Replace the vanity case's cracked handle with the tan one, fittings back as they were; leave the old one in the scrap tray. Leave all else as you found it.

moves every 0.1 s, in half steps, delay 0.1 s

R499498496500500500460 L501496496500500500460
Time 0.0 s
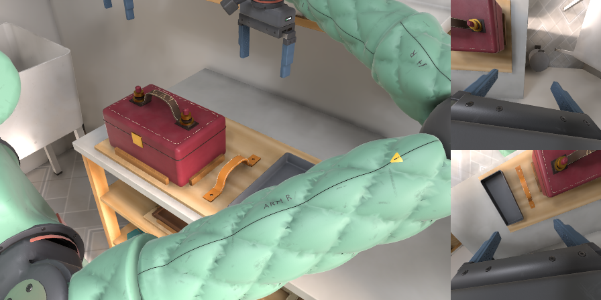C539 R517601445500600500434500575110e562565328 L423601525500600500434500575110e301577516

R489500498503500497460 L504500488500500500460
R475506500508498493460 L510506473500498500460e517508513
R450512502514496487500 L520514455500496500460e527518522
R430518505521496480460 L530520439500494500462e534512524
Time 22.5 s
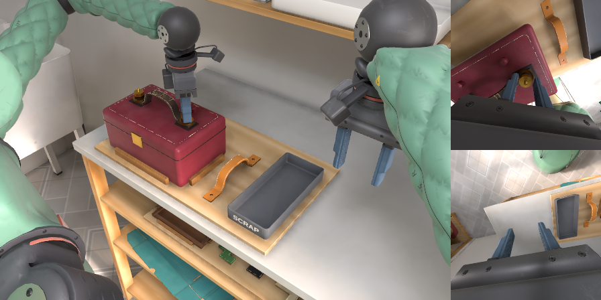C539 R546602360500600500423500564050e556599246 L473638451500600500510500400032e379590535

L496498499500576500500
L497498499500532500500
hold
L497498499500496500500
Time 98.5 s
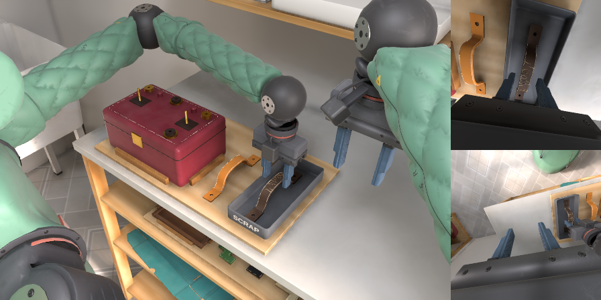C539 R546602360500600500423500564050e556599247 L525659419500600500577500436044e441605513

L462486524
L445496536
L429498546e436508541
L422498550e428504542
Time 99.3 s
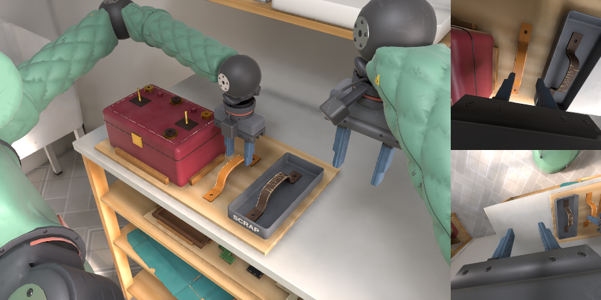C539 R546602360500600500423500564050e556599247 L503656434500600500577500436044e418605527

hold
L496498499500498500500
hold
L496496499500500500500
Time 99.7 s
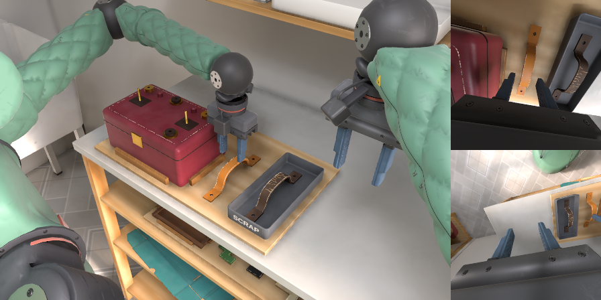C539 R546602360500600500423500564050e556599246 L500656436500600500577500437044e415605528

L498504501
L503518501500498500500
L503526501
L501526502500498500500
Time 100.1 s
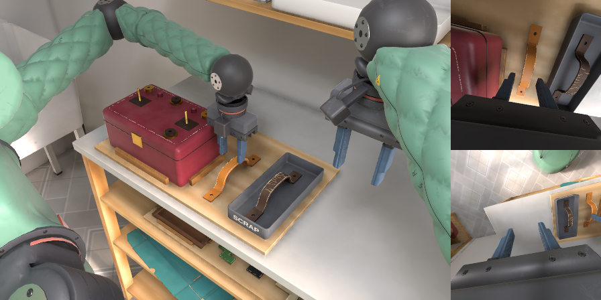C539 R546602360500600500423500564050e556599247 L500658436500600500578500437044e415606529

L498522501
L498520501e504512501
L498514501
hold
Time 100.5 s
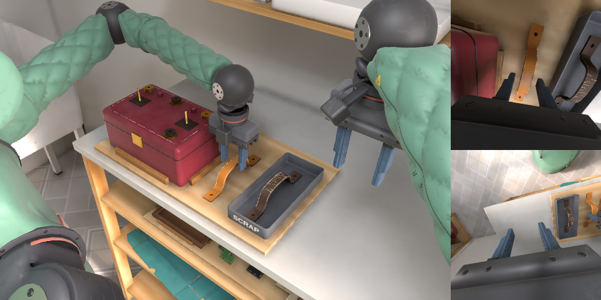C539 R546602360500600500423500564050e556599247 L501663436500600500578500438044e415609529

hold
L497496499500500500460
L497498499500500500460
L497498499500500500460
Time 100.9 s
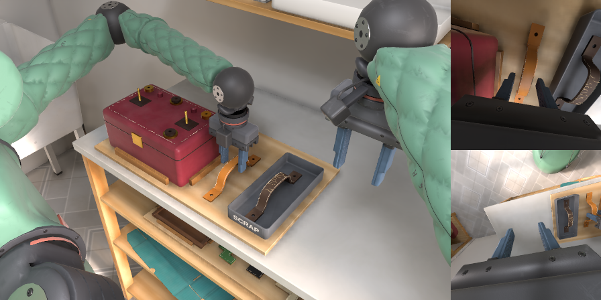C539 R546602360500600500423500564050e556599247 L501664436500600500578500438044e415609529

L498498501500500500468
hold
hold
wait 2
L496474499
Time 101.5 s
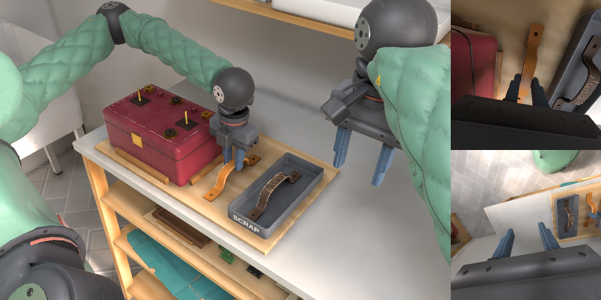C539 R546602360500600500423500564050e556599247 L501664436500600500578501438023e416609529

L496448499
L498420501
L498402501e499452492
L497388499e497442491
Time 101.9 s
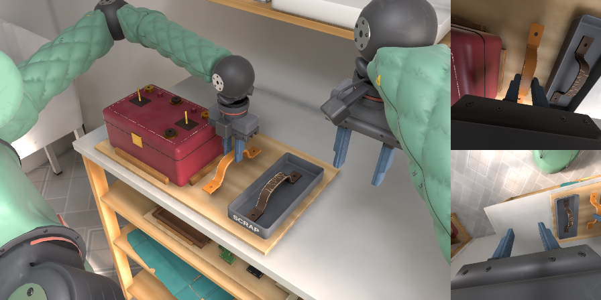C539 R546602360500600500423500564050e556599246 L501655436500600500578501438023e415605528

L496386499e498444488
L494390502500498500500e498450488
L489402506500492500500e492454490
L470422517500472500500
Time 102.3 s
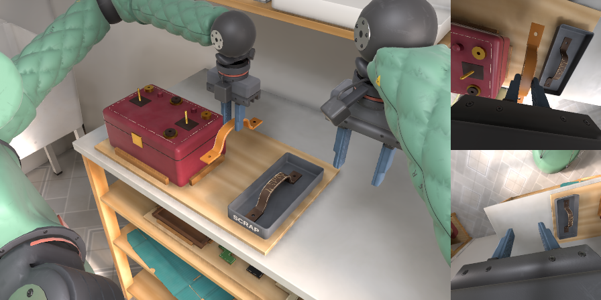C539 R546602360500600500423500564050e556599247 L501632436500600500579500438023e413592526

L447442531500450500500
L425468545499430498500e414478521
L412488552500416500500e397482525
L405496556500408500500e385486523
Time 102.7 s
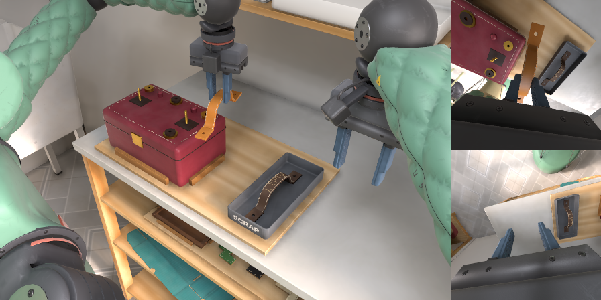C539 R546602360500600500423500564050e556599247 L491620443500600500595500468023e400584528

L405498556500406500500e381490518
L401498557500404500500e374498516
L405498556500408500500e379502510
L417498548498420501500e398506504
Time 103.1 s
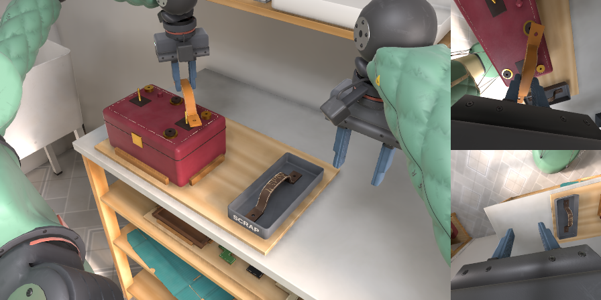C539 R546602360500600500423500564050e556599246 L471620455501600500593499537023e373581533

L435498537499436503500e420508502
L458504525501458502500
L477512514501478502500
L489508506500492500500
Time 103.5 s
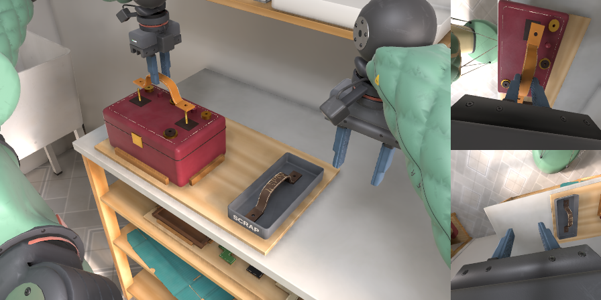C539 R546602360500600500423500564050e556599246 L457620463500600500566500575023e354582533

hold
hold
hold
L497500499
L498504501
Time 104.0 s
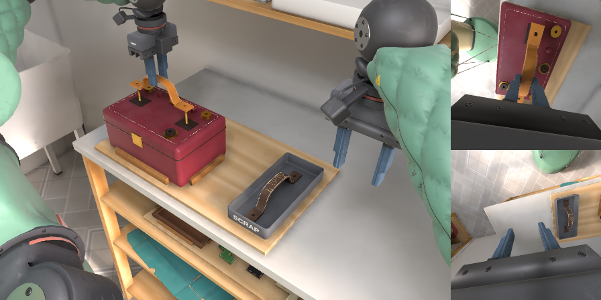C539 R546602360500600500423500564050e556599246 L456621464500600500563500578023e352583533

L498508501
L498508501
L497508499
L496508499
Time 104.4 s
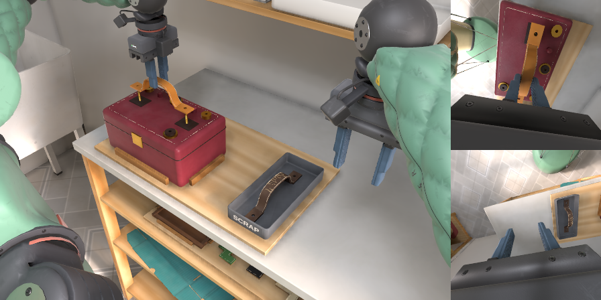C539 R546602360500600500423500564050e556599246 L456623464500600500563500578023e352584534

L496508499
L496508499
L498510501
L498510501
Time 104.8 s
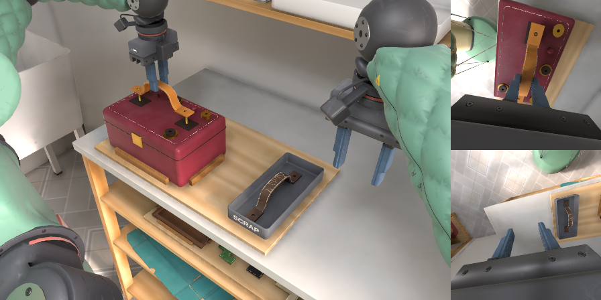C539 R546602360500600500423500564050e556599246 L456625464500600500563500578023e352585534

L498510501
L496508499
L496508499
L496508501
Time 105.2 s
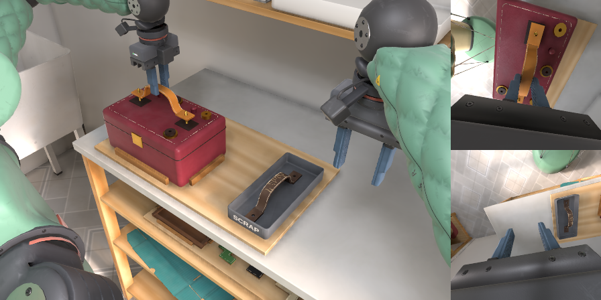C539 R546602360500600500423500564050e556599246 L456628464500600500563500578023e353586535

L498508501
L497508499
L497508499
L498508501
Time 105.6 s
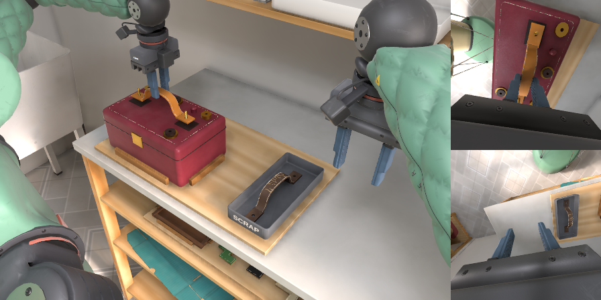C539 R546602360500600500423500564050e556599246 L456630464500600500563500578023e353587535

L498508501e503502501
L496508499
L496506499
hold
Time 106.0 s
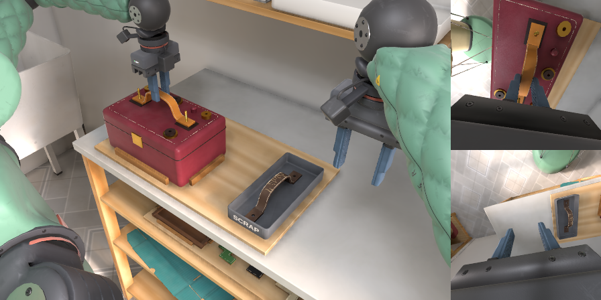C539 R546602360500600500423500564050e556599246 L456632464500600500563500578023e352587535

L498498501
hold
hold
hold
hold
